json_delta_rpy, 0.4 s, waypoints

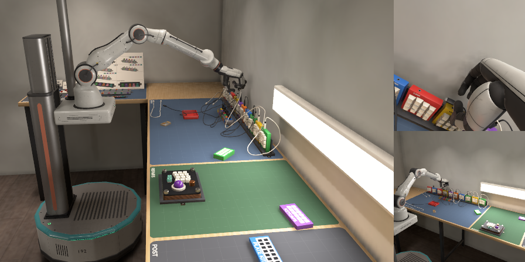R 930 108 134, 26 6 -96, 97 -4 25, 4, tips 24 48 154, 25 86 157, 9 62 105, -14 57 94, -30 56 85. Base. Camera 420 -1955 659, 12 93 -35, 99 -12 1

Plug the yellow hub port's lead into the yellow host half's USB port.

{"arm": {"position": {"x": 9.5, "y": -4.6, "z": -17.3}, "rotation": {"roll": -0.3, "pitch": 1.7, "yaw": 1.3}, "thumb": {"thumb_x": 0.1, "thumb_y": 0.1, "thumb_z": 0.0}, "index": {"index_x": 0.0, "index_y": -1.3, "index_z": 0.4}, "middle": {"middle_x": -0.1, "middle_y": 0.3, "middle_z": 0.4}, "ring": {"ring_x": 0.0, "ring_y": 0.2, "ring_z": 0.0}, "little": {"little_x": 0.5, "little_y": 0.1, "little_z": -0.7}}, "base": {"forward": 0.0, "left": -0.1, "turn_left": 0.0}}
